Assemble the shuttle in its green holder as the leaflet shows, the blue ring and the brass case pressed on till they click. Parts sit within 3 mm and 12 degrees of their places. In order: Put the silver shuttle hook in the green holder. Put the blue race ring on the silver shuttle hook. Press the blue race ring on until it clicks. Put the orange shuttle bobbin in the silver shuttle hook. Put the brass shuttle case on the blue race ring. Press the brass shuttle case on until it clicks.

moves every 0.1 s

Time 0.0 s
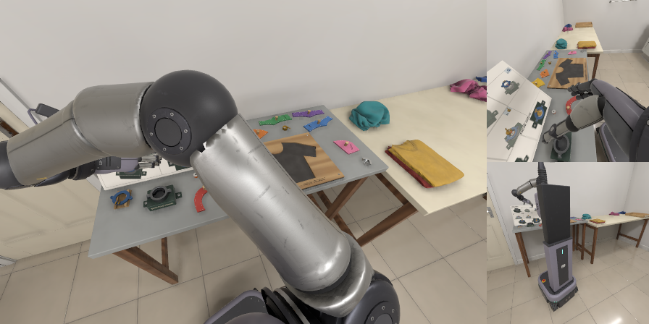C550 R434585328483565574598518506081t513490603i518589604m503590605r489590602e487530286

R500499499
B499497499
B498490496
B496481492
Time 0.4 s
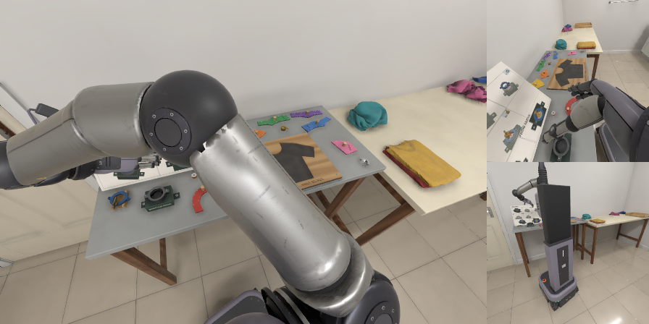C550 R435585328484565574598518506081t513490603i518589604m503590605r489590602e487530286

B493471489
B491462485
B489455482
B487448479
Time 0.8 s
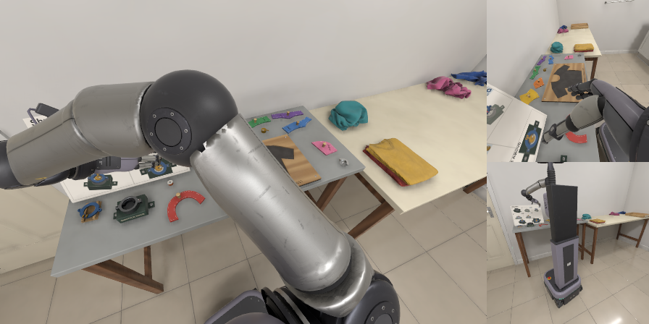C550 R434585328484565574598518506081t513490603i518589604m503590605r489590602e484530285

B486442477
B485438475
B484436474
B484435474
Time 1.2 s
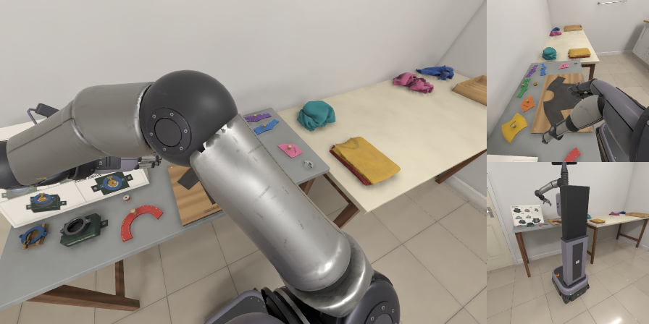C550 R434585328483565574598518506081t513490603i518589604m503590605r489590602e483530284

B484435474
B484436474
B485439476
B486444478
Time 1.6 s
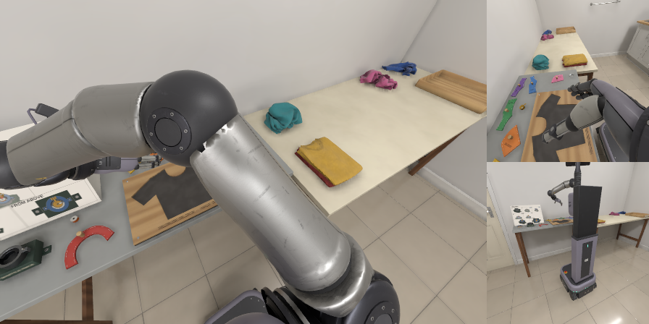C550 R434585328483565574598519506081t513490603i518589604m503590605r489590602e483530284

B488450480
R498500498 B489456482
B491464485
B494473489
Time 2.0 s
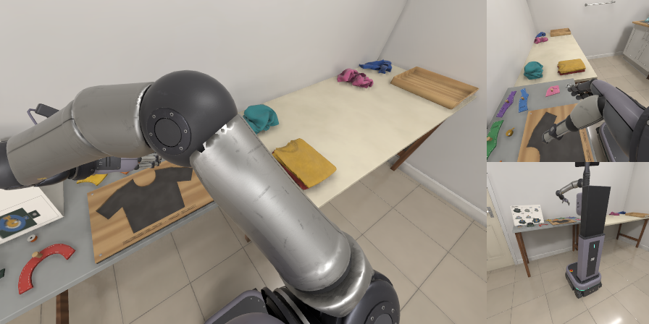C550 R434585328483565574598519506081t513490603i518589604m503590605r489590602e484530285

B496483493
B498492497
hold
hold
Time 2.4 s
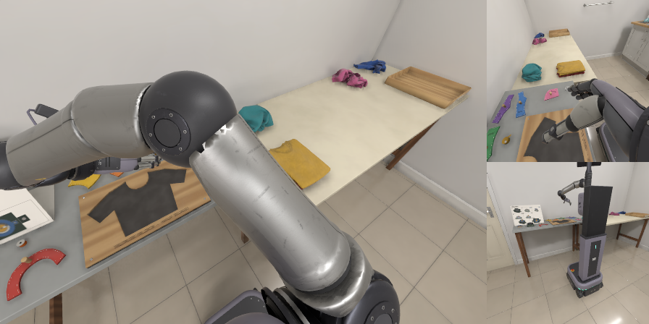C550 R434585328483565574598518506081t513490603i518589604m503590605r489590602e487530286

hold
hold
hold
hold
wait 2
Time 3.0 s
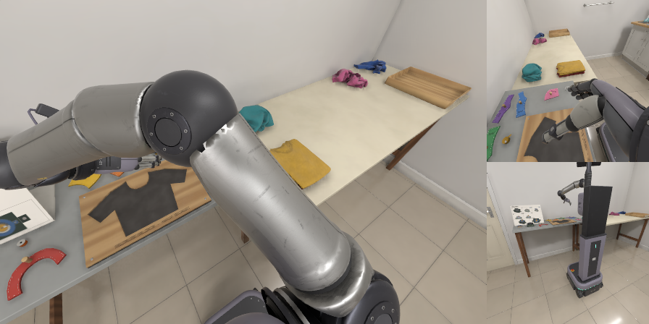C550 R434585328483565574598518506081t513490603i518589604m503590605r489590602e487530286

Ri499500500m500489500r500496501
Ri497500500m500467492r500476499
Ri496500500m501452473r501449481
Ri496500500m502461461r502451459
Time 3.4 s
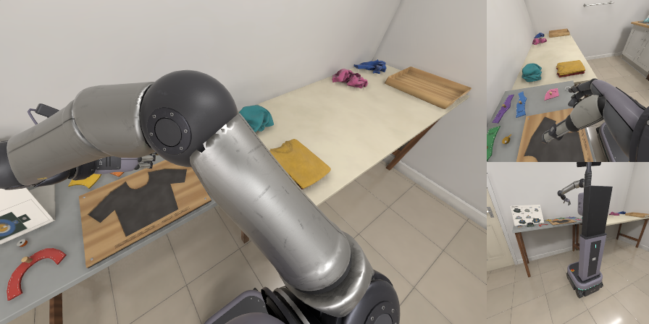C550 R434585328483565574598518506066t513490603i514589604m504547589r488550594e487530286

Rm502480466r504472459
Rm501495482r502493472
hold
Rr500500495
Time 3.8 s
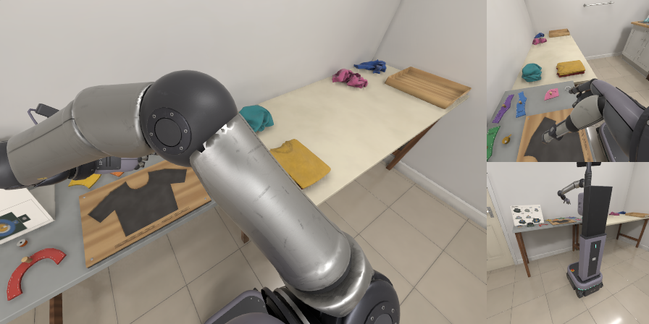C550 R434585328483565574598518506060t513490603i513588604m505537563r492534557e487530286

R503501501500497500500t500506501i500493501
R509506505500491499500t500511501i500488501
R518512510500483499500t500514501i500488500
R527518516501475498500t500511500i500493499
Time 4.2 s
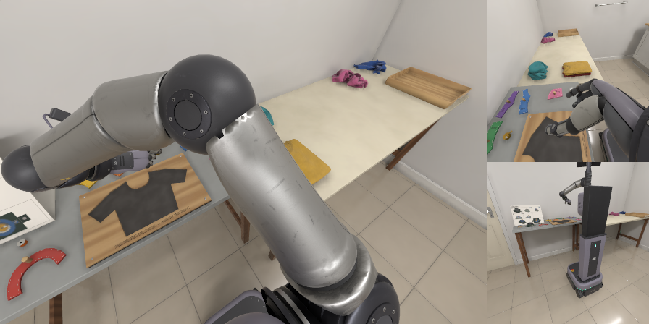C550 R438588330474565571597517519041t513502605i513574606m505537563r492534555e491528288

R534523520501469497500t500505500i500499499
R538527522501464497500t500504500i500497500
R540529522501462497500t501513499i501486499m500500498r500500498
R540530523501461497500t500504500i500496500m500500499r499500500
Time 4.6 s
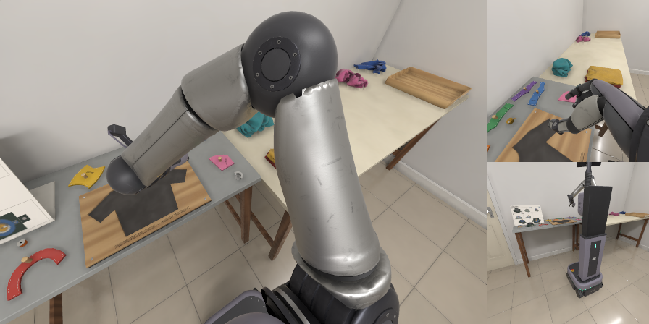C550 R450597338448565555579513560028t513511604i513566605m505537562r492534554e510522294

R540530523502461497500t500498500i500503500r500500501
R539531523502460497500t499494500m500500501
R538531523503460498500
R538531523503460498500
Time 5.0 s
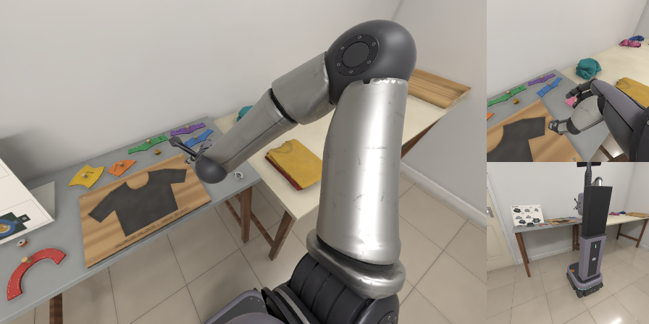C550 R464609346429566526541509591035t513507604i513572605m505537562r492534556e533525303

R538531524503460499500
R537532524504460499500
R537533525504460500500
R536534525504461500500
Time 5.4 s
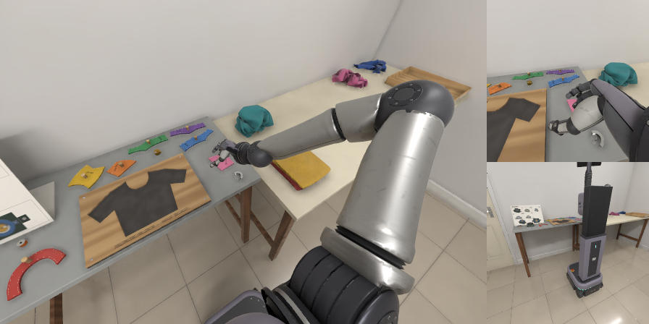C550 R476620354425565490492506600036t513506604i513572605m505537563r492534556e561543308

R536534525504462500500
R535532524504466500500e529569499
R535530524503470500500e507549505
R531527522503471502500e485529516
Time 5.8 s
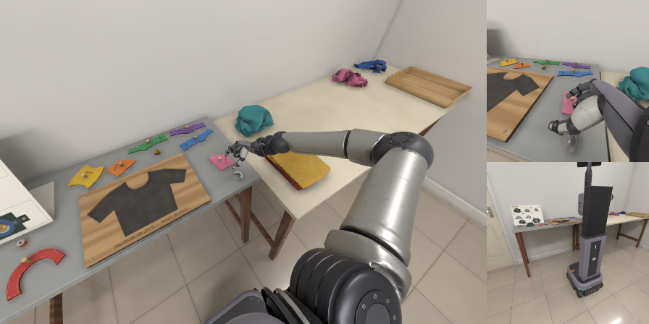C550 R489633361435566462452503588036t513506604i513572605m505537563r492534556e573568308

R527528521503470502500e470522523
R522527517503473503500
R515526512502479502500
R509518506501487502500
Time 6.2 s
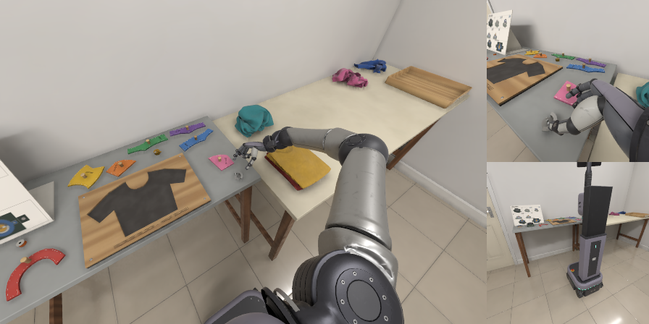C550 R498642367448566446427499569036t513506604i513572605m505537563r492534556e562576316

R504509502
hold
hold
hold
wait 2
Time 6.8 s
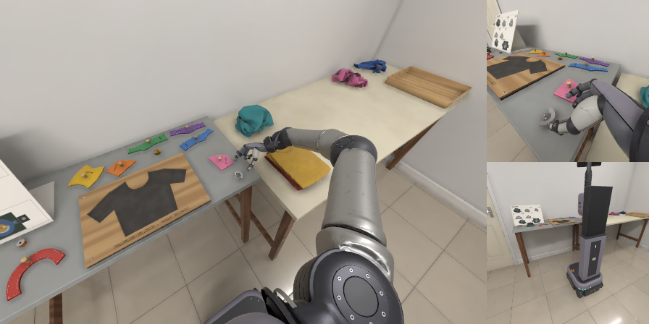C550 R498644367449566444425498566036t513506604i513572605m505537563r492534556e559578318

hold
R499498498
hold
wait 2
R497505493t500502500i500499500
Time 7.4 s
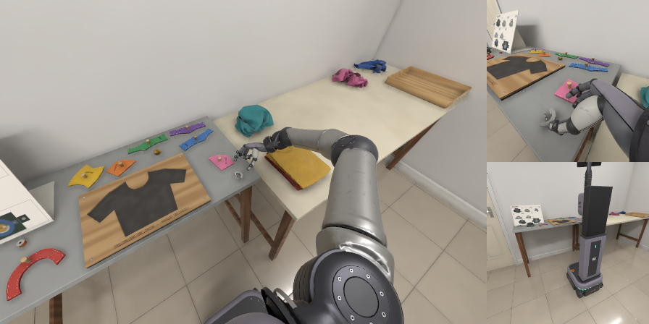C550 R498644367449566444425498566036t513506604i513572605m505537563r492534556e559578318

R494511487500501499500t500512500i500489500m500500499r500500499
R492515483t500503500i500497500m500499500
R492514483t501514499i501487499m500500499
R494512487t500497500i500503500m500500501
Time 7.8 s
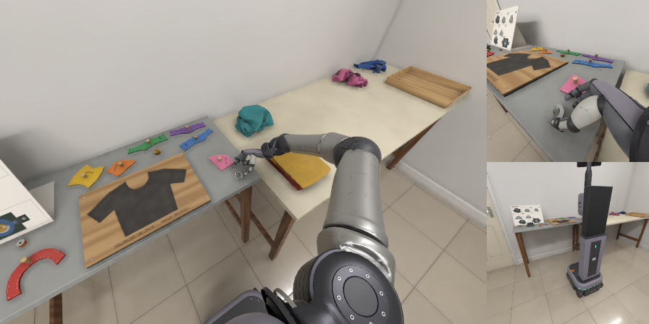C550 R496648362449566445426499567024t513514604i513565605m505536562r492534555e561579317

R496509492r500500501
R498506496i499507500
hold
hold
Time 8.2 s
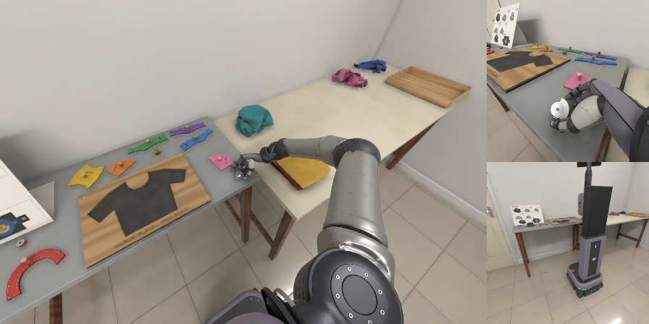C550 R495651360449566445426499567030t513511604i513569605m505537563r492534556e561580317

hold
hold
hold
R500494499t500498500i500502500
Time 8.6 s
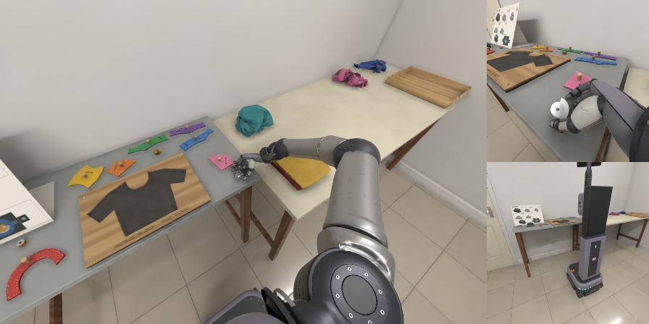C550 R495651360449566445426499567030t513510604i512569605m505537563r492534556e561580317

R502490501t500496500i500503500
R507486506m500500499
R511485511t500498500
R512486513
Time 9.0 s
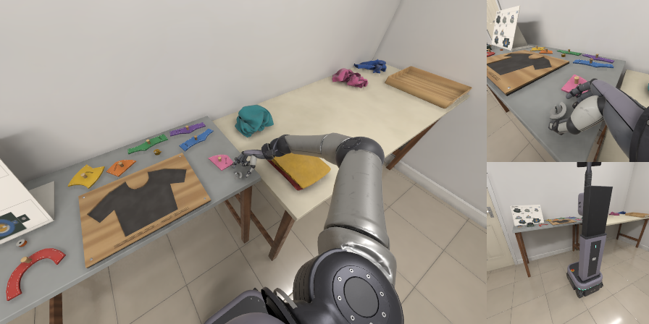C550 R497647362449566445426499567035t512507604i512572605m505537562r492534556e562578316

R510489510499500501500
R506492506
R502496502
hold
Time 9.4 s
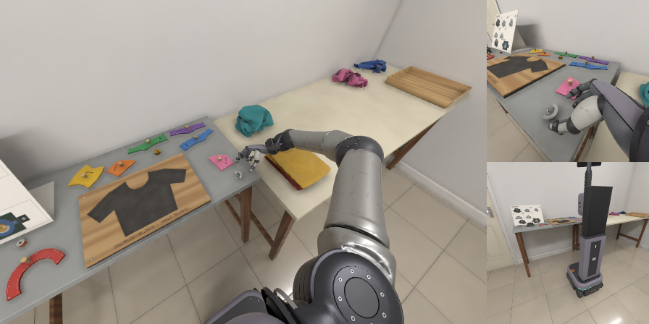C550 R500644365448565444426499567035t512507604i512572605m505537562r492534556e561578316

hold
R495505495501503499500t500503500i500497500
R491510490501505499500t501511500i501489500r500500499
R487512486501507500500t500503500i500498500
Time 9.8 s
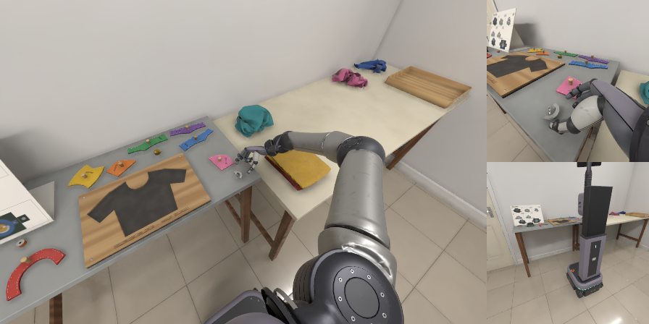C550 R498646364447566446428499569030t513510605i513568605m505537562r492534556e562578316

R487512486500508500500i500501500
R490511489500506500500
R494509493
R497506497500502500500t500499500
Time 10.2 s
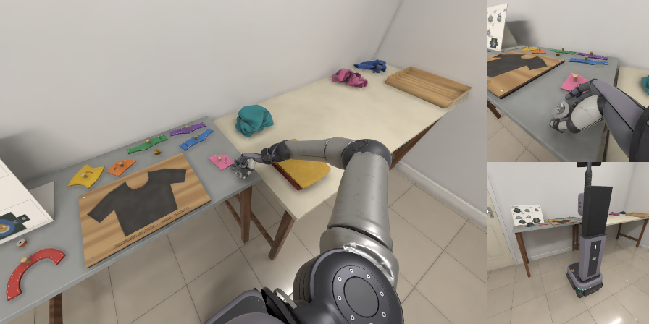C550 R495650360443566450433499574030t513510604i513569605m505537562r492534555e565579315

hold
hold
hold
R500498499t500504500i500496500
R500498499501499500500t500505500i500495500
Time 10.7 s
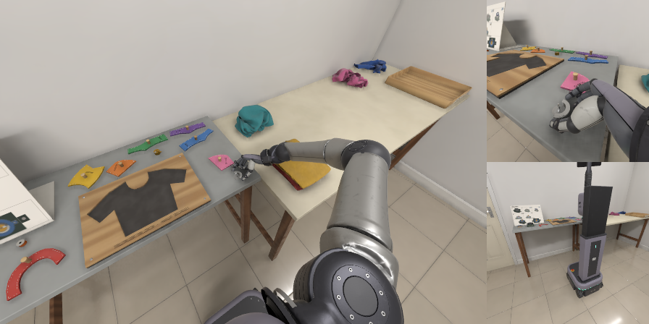C550 R495651360443566451434499575029t513510605i513568605m505537562r492534555e565579315

Rt500505500i500495500
Rt500504500i500495500
Rt500504500i500495500
Rt500501500i500498500
Rt500503499i500497499m500500499r500500499
